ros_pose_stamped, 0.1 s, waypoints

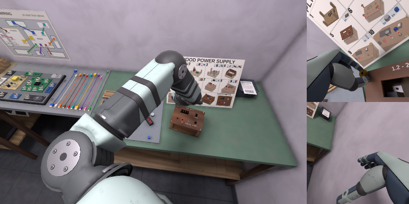R 332 -454 549, 0 0 -100, 100 0 0, 81, tips 13 -10 103, 18 89 104, 3 90 105, -11 90 102. L 573 304 95, 1 3 -100, -60 -80 -3, 8, tips 15 -24 104, 14 -52 106, 6 -38 59, -9 -35 52. Base. Head 43 52. Camera 109 51 764, 45 42 -79, 69 -73 0
right_pose: {position: {x: 0.3319, y: -0.4537, z: 0.5493}, orientation: {x: -0.707, y: -0.707, z: 0.000, w: 0.001}}
right_gripper: {position: 0.0806}
right_thumb: {thumb_x: 0.0125, thumb_y: -0.0103, thumb_z: 0.1033}
right_index: {index_x: 0.0178, index_y: 0.0890, index_z: 0.1043}
right_middle: {middle_x: 0.0033, middle_y: 0.0896, middle_z: 0.1053}
right_ring: {ring_x: -0.0105, ring_y: 0.0899, ring_z: 0.1022}
left_pose: {position: {x: 0.5732, y: 0.3044, z: 0.0947}, orientation: {x: -0.949, y: 0.316, z: 0.001, w: 0.018}}
left_gripper: {position: 0.0080}
left_thumb: {thumb_x: 0.0146, thumb_y: -0.0243, thumb_z: 0.1041}
left_index: {index_x: 0.0136, index_y: -0.0522, index_z: 0.1056}
left_middle: {middle_x: 0.0056, middle_y: -0.0376, middle_z: 0.0586}
left_ring: {ring_x: -0.0086, ring_y: -0.0348, ring_z: 0.0520}
base: {forward: 0.0000, left: 0.0000, turn_left: 0.000}
head: {pan: 0.757, tilt: 0.906}

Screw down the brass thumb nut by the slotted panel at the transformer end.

right_pose: {position: {x: 0.3323, y: -0.4541, z: 0.5491}, orientation: {x: -0.707, y: -0.707, z: 0.000, w: 0.001}}
left_pose: {position: {x: 0.5726, y: 0.3042, z: 0.0952}, orientation: {x: -0.950, y: 0.312, z: 0.002, w: 0.014}}
left_gripper: {position: 0.0000}
left_thumb: {thumb_x: 0.0126, thumb_y: -0.0373, thumb_z: 0.1011}
left_index: {index_x: 0.0158, index_y: -0.0387, index_z: 0.1016}
left_middle: {middle_x: 0.0055, middle_y: -0.0377, middle_z: 0.0574}
left_ring: {ring_x: -0.0086, ring_y: -0.0349, ring_z: 0.0513}
base: {forward: -0.0001, left: 0.0003, turn_left: 0.000}
head: {pan: 0.747, tilt: 0.907}
